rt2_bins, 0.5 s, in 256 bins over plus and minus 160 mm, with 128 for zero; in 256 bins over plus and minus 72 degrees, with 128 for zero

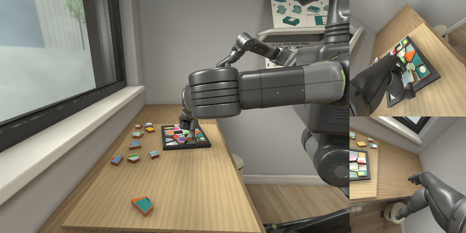R 394 -336 256, -1 0 -100, 97 -26 -1, 96, tips 15 -12 123, 21 106 124, 4 106 125, -13 107 122, -28 104 102. L 468 15 54, 0 0 -100, -41 91 0, 23, tips 17 -20 107, 17 -72 108, 6 -45 63, -10 -43 56, -22 -42 51. Base. Camera 254 754 395, 35 -88 -31, -93 -36 -3

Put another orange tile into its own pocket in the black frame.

0 128 128 128 128 128 128 0 128 128 128 128 128 128 128 128 128 128 128 128 128 128 128 129 128 119 127 127 127 234 128 128 128 128 128 128 128 128 128 128 128 128 128 128 128 128 128 128
